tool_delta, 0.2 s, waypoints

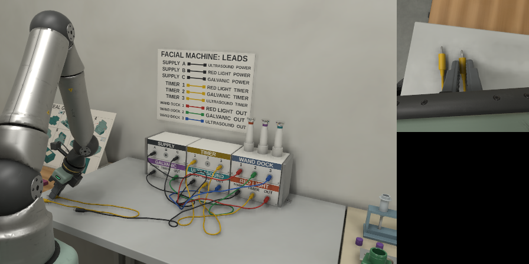R -457 492 1015, -54 83 14, 24 0 97, 10. Base. Camera 509, 1 25 97, 100 -4 0

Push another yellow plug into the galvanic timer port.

R519504463494500509490 B500500500
